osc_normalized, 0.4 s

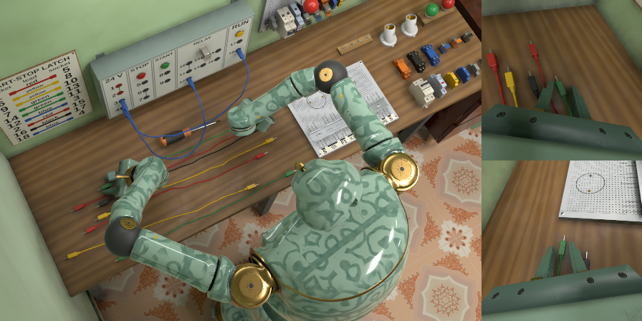R 512 -199 817, 13 -66 -74, -98 -19 0, 27. L 591 343 818, 44 51 -74, 76 -65 0, 32. Base. Camera 17 493 2606, 21 -27 -94, -60 -79 10

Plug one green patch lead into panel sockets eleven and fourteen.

[0.000, 0.000, 0.000, 0.000, 0.000, 0.000, 0.98, 0.000, -0.001, -0.004, 0.000, 0.000, 0.000, 0.98, 0.000, 0.000, 0.000]
